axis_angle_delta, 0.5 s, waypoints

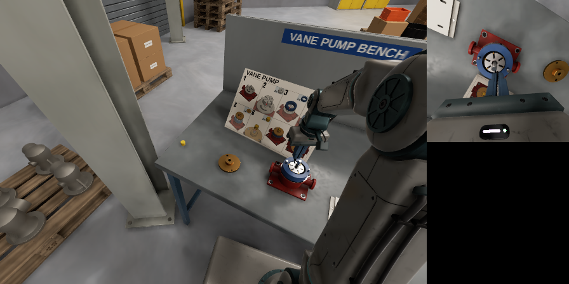R 488 23 999, 0 0 -100, -33 94 0, 3. Base. Camera -1 176 1516, 64 22 -74, 32 -95 0

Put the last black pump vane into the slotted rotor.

position: 0.1 -0.6 -0.9; rotation: -0.30 -0.25 -0.92 0.1; gripper: 0.0
base: 0.0 0.0 0.0
